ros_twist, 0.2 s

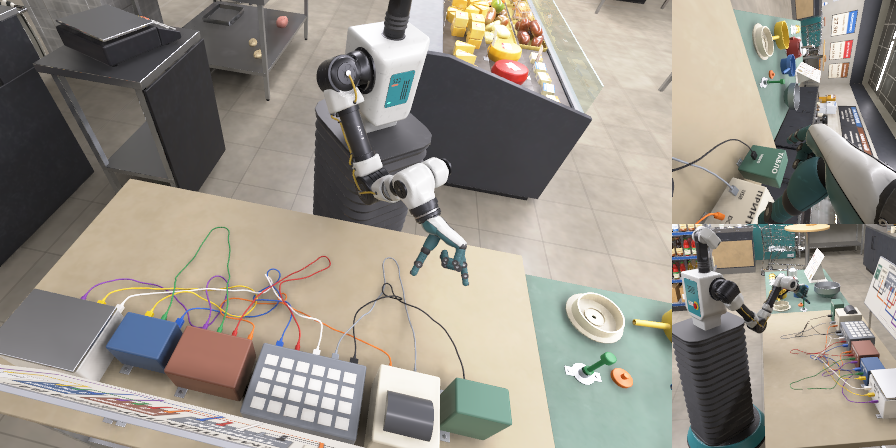R 599 -216 221, 54 -45 -71, 64 77 1, 72, tips 15 -12 123, 15 106 124, 6 43 74, -10 40 66, -21 39 60. Base. Camera 862 -685 910, -55 36 -75, 48 88 7

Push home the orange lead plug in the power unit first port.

twist: {linear: {x: 0.002, y: 0.000, z: -0.001}, angular: {x: 0.00, y: 0.00, z: 0.00}}
gripper: {position: 0.072}
thumb: {thumb_x: 0.000, thumb_y: 0.000, thumb_z: 0.000}
index: {index_x: 0.000, index_y: 0.000, index_z: 0.000}
middle: {middle_x: 0.000, middle_y: 0.000, middle_z: 0.000}
ring: {ring_x: 0.000, ring_y: 0.000, ring_z: 0.000}
little: {little_x: 0.000, little_y: 0.000, little_z: 0.000}
cmd_vel: {linear: {x: -0.103, y: -0.120}, angular: {z: 0.00}}
